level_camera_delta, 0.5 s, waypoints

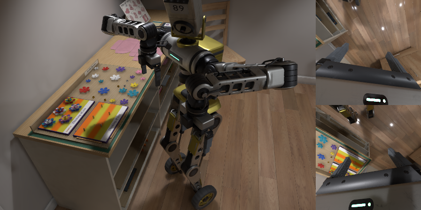R -57 576 903, 0 100 0, 51 0 -86, 110. L 96 600 554, 0 100 0, 52 0 -86, 110. Base. Camera 949, -3 63 77, 100 4 0

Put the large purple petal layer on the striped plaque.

R379567625500531500472 B500500500
